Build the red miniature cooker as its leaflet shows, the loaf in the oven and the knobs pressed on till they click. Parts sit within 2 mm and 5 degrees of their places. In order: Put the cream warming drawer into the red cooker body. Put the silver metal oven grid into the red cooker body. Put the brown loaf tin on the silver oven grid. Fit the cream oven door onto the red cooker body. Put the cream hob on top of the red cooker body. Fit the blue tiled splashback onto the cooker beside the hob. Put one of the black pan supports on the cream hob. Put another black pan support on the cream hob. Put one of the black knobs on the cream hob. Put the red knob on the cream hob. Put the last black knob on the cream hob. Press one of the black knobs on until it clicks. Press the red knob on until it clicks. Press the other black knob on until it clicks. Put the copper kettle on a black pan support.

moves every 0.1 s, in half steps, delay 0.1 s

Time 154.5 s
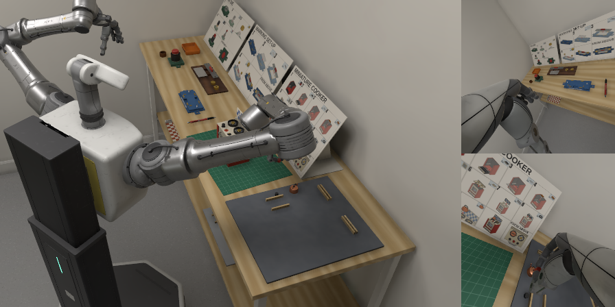C539 R548752551500600500598499520000t518539623i519563623m507548570r489546562e544664468 L390693649500600500469500405104t509510633i525388635m506387635r489387631e299677617

R398468564498490501500
R400470568499490503500e483464605
R403474570501490502500e476466608
R406478576501490502500e469474614
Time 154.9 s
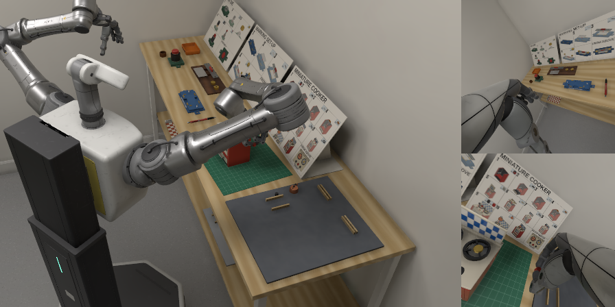C539 R526745565500600500596500527000t518539623i519563623m507548570r489546562e541656488 L390693649500600500469500405104t509510633i525388635m506387635r489387631e299677617

R411488582501492502500e465482618
R422498586501494502500e461494615
R439510579500494500500
R459518570
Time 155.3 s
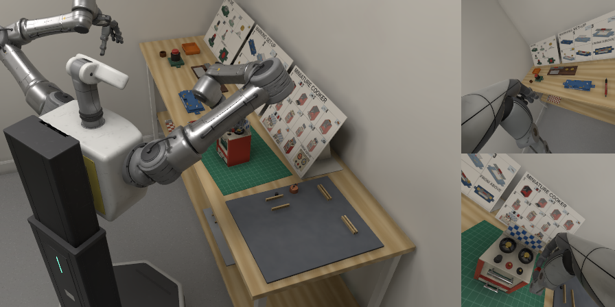C539 R510744581500600500595500532000t518539623i519563623m507548570r489546562e533652513 L390693649500600500469500405104t509510633i525388635m506387635r489387631e299677617

R479520548503498501500
R492516529
R499508512503498501500
Rt500503498i500497499
